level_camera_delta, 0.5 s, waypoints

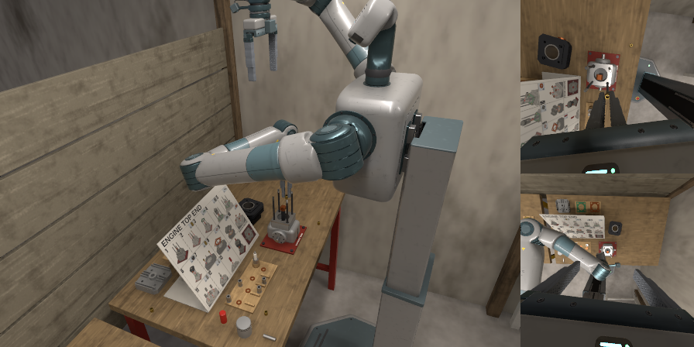R -7 272 1135, 0 100 0, 52 0 86, 128. L 56 725 1079, 0 100 0, 99 0 -16, 11. Base. Camera 977, -3 50 86, 100 6 0

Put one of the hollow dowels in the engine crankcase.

R500500500500500500500 L500558501500500500489
